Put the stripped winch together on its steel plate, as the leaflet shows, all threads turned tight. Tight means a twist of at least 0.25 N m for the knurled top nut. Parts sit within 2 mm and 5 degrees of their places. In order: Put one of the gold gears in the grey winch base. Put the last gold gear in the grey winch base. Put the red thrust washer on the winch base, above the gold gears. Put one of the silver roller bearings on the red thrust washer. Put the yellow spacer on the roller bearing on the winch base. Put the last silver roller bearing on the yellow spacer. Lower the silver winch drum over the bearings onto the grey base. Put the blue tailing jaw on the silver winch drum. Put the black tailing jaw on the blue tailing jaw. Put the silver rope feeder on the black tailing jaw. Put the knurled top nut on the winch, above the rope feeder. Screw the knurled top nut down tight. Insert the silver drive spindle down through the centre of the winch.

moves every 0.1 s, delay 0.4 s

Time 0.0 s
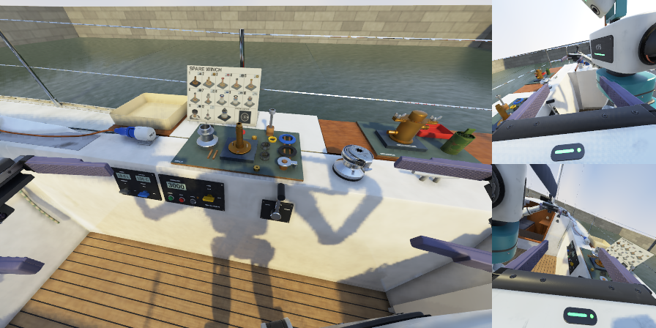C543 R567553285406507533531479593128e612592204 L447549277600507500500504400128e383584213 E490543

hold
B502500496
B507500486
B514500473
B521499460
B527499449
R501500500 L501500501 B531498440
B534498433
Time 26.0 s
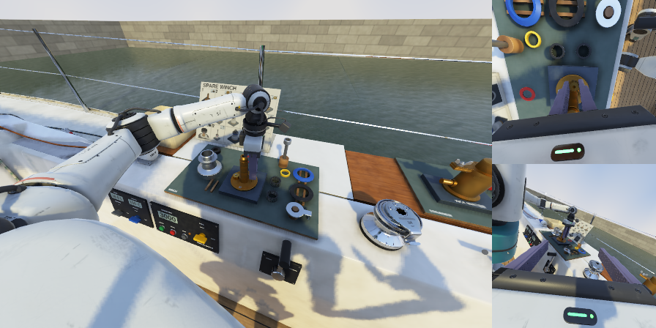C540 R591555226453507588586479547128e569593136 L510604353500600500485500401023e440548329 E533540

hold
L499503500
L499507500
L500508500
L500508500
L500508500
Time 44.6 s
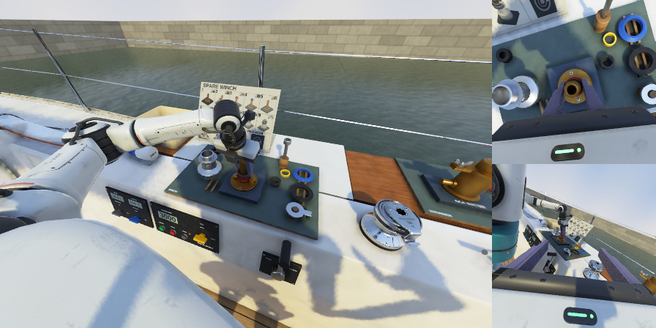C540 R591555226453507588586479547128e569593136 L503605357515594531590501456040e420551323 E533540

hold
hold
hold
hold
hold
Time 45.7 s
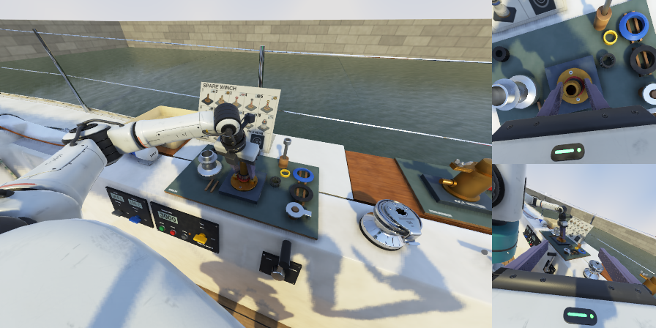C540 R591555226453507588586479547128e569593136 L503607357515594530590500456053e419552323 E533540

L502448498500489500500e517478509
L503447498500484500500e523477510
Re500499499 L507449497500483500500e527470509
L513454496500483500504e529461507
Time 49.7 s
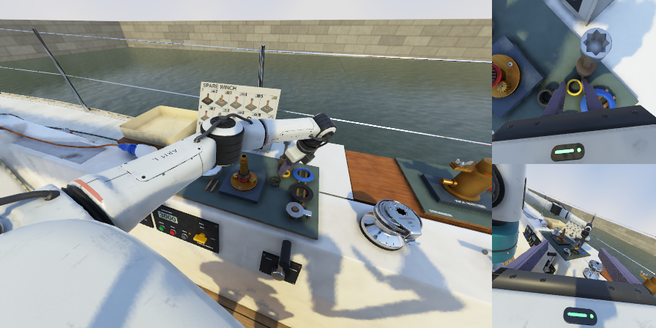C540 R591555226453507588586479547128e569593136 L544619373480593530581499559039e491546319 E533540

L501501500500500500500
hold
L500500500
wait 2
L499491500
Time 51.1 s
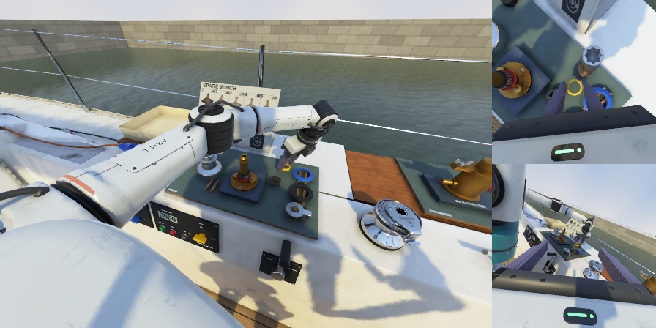C540 R591555226453507588586479547128e569593135 L542608372482593531585499553039e485540323 E533540

L480480493499517501500
L479481492499517501500
L478481492499517500500
L477482491499517500500
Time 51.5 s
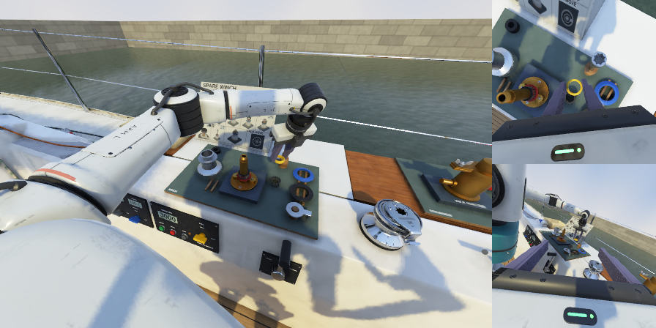C540 R591555226453507588586479547128e569593136 L534596369490593535595499530039e468534329 E533540

L477482491500517500500
L476484491500517501500
L475485491499517501500
L475487491499516501500
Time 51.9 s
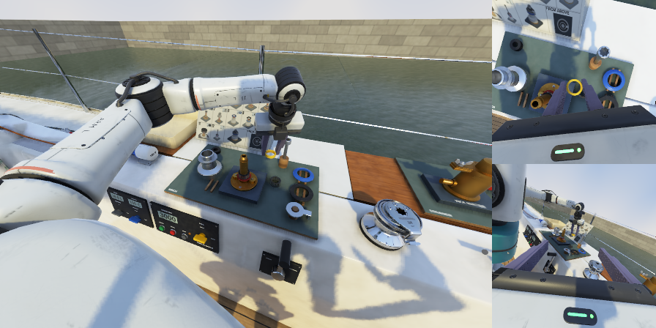C540 R591555226453507588586479547128e569593136 L524588366499593536600499504039e451530330 E533540

L476491490500515500500
L479496492500513500500
L484502494499510500500
L490507496499507501500
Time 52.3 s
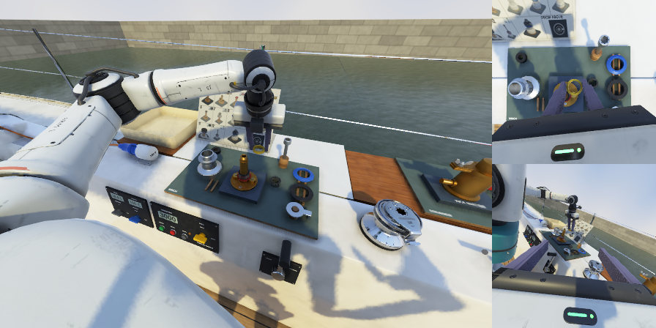C540 R591555226453507588586479547128e569593136 L514580362508593535597500477039e434529328 E533540

L494510497
L497507499500501500500
hold
hold
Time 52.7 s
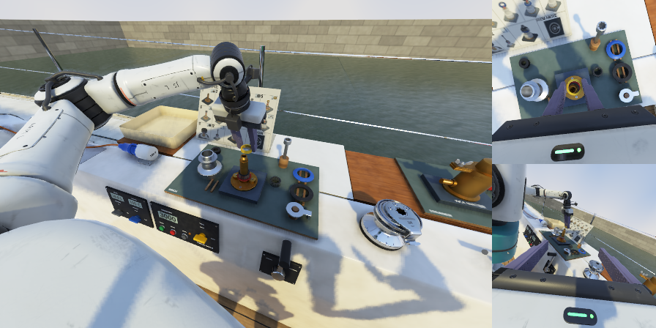C540 R591555226453507588586479547128e569593136 L505578358516593533591499458039e421530325 E533540

hold
hold
L500505500
L500509501e498499499
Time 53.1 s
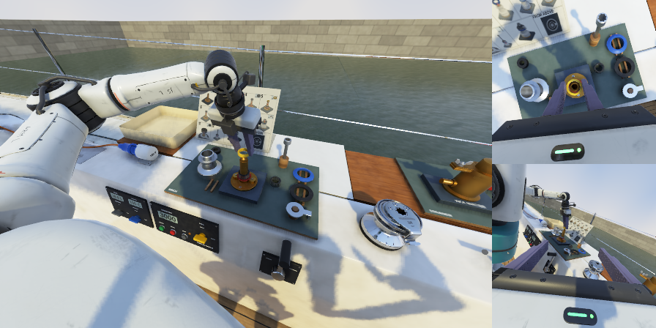C540 R591555226453507588586479547128e569593135 L503581357516593532589500455039e419531324 E533540

L500511501
L500511500
L500513500
L500513500
L500516500
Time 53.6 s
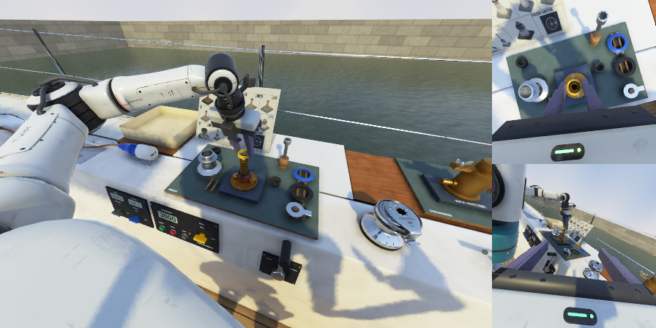C540 R591555226453507588586479547128e569593136 L503582357516593532589500455039e419531324 E533540

L500520500
L500524500
L500524500
L500519500
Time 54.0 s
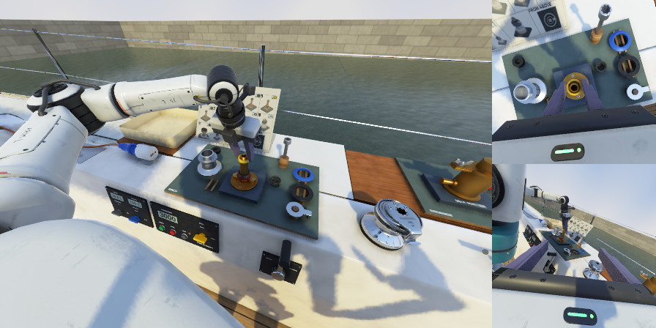C540 R591554226453507588586479547128e570593135 L503588358516593532589500455039e418532324 E533540

L500513500
hold
hold
L500501500500500500513
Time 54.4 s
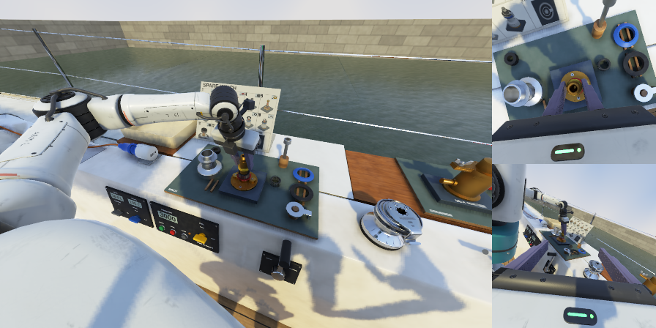C540 R591554226453507588586479547128e570593135 L503597358516593532589500455039e418536324 E533540

hold
hold
hold
hold
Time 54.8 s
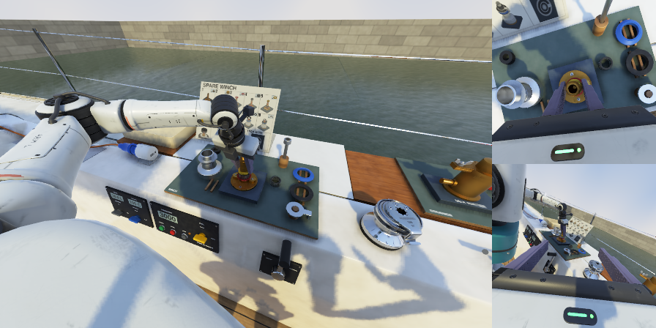C540 R591554226453507588586479547128e570593135 L503601358516593532589500455039e418537324 E533540

hold
L501491501
L501482503
L503481506500503500500
L506484508500507500500
L510489511500510501500
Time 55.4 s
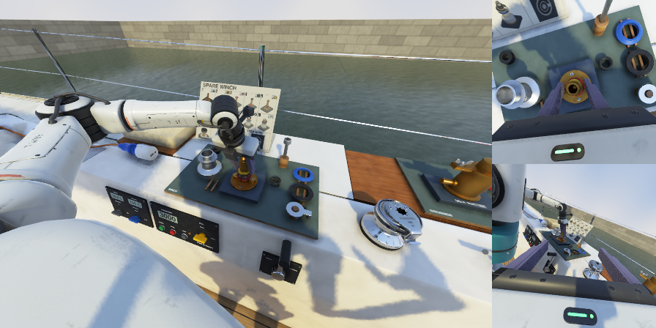C540 R591554226453507588586479547128e570593135 L503601358516593532589500455052e418537324 E533540

L514495511500511501506
L519501510500512500500
L523505510500514500500
L526509507500516500500e517500506
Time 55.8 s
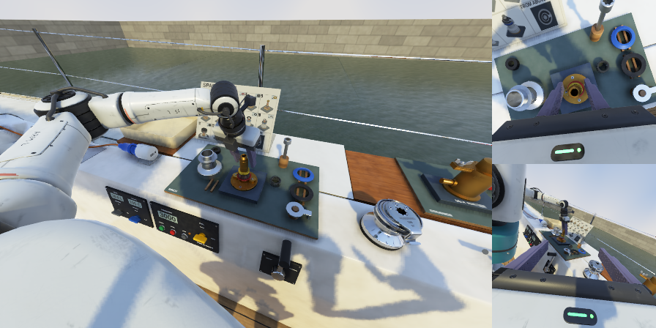C540 R591554226453507588586479547128e570593135 L504594360518593531587500451052e419535324 E533540

L527512503500517500500
L527513500500517500500
L527514497500517500500
L526514493500517499500
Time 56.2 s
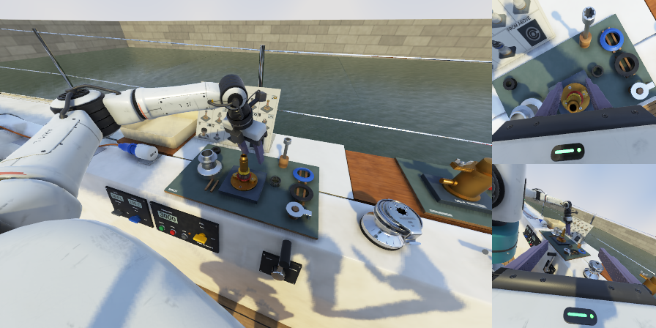C540 R591554226453507588586479547128e570593135 L512594365523594527576500435058e425535326 E533540

L524515490500517499500
L520515488500516500500
L515515486500514500500
L509513489500509500500
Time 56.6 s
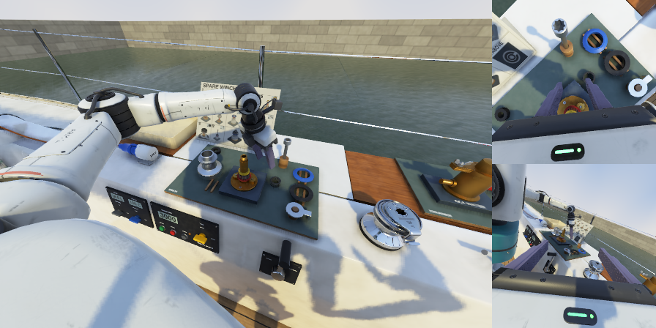C540 R591555226453507588586479547128e569593136 L525600365528594520556500417058e434538329 E533540

L503511494500505500500
L501506497
L500502499
hold
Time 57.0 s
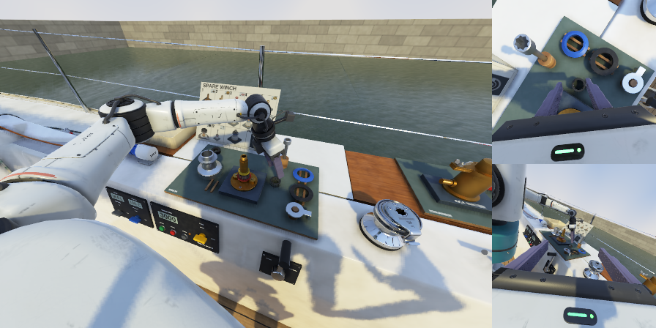C540 R591555226453507588586479547128e569593136 L533607360532594512534500406058e440541330 E533540

hold
hold
L500505500
L500512500
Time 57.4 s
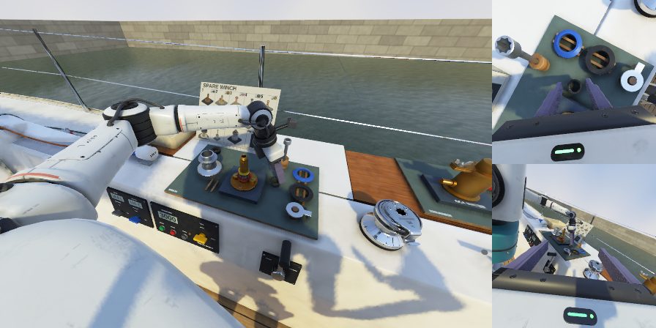C540 R591555226453507588586479547128e569593136 L535610358533594510530500405058e440543330 E533540

L500517500
L500518500
L501514500
L500510500
L500505500
